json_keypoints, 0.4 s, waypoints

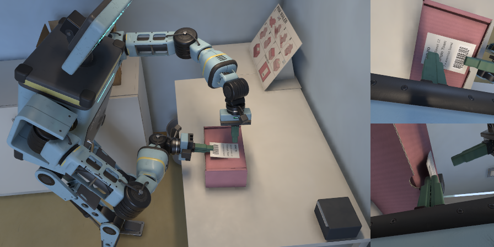R 520 22 118, 97 19 -15, 15 1 99, 0. L 613 41 168, 5 -23 -97, -98 -20 0, 0. Base. Camera 663 -935 1172, -17 71 -69, 98 19 -5
{"right": {"points": [403.8, -0.7, 136.4, 518.8, 21.8, 108.5, 521.8, 22.1, 128.3]}, "left": {"points": [606.9, 68.6, 284.9, 602.7, 39.2, 168.2, 622.3, 43.1, 168.3]}, "base": [0.0, 0.0, 0.000]}

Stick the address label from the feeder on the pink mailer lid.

{"right": {"points": [403.7, -0.5, 136.5, 518.6, 21.9, 108.4, 521.7, 22.3, 128.1]}, "left": {"points": [609.2, 59.9, 233.3, 605.2, 30.2, 116.6, 625.3, 34.3, 116.7]}, "base": [0.1, 0.1, 0.000]}
